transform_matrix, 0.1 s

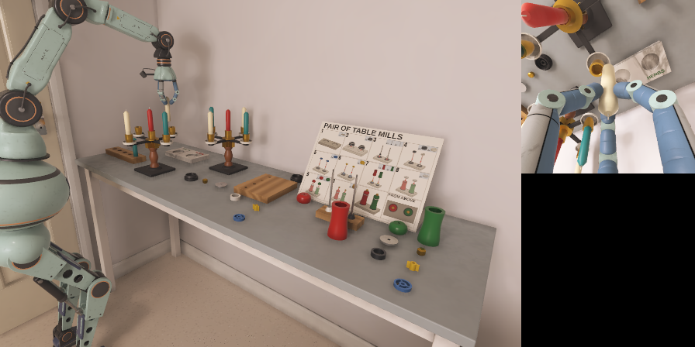R 505 -70 298, 0 0 -100, 86 50 0, 15, tips 0 -15 146, 14 8 146, -15 8 146. Base. Camera -345 -1303 475, 73 59 -33, 63 -77 3
matrix: -0.504 0.864 -0.001 0.505 0.864 0.504 0.000 -0.070 0.001 -0.001 -1.000 0.298; gripper: 0.015; thumb: 0.000 -0.015 0.146; index: 0.014 0.008 0.146; middle: -0.015 0.008 0.146
base: 0.000 0.000 0.000

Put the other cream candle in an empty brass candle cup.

matrix: -0.500 0.866 0.004 0.514 0.866 0.500 -0.008 -0.099 -0.009 0.000 -1.000 0.291; gripper: 0.001; thumb: 0.000 -0.005 0.141; index: 0.001 0.001 0.139; middle: -0.001 0.000 0.138
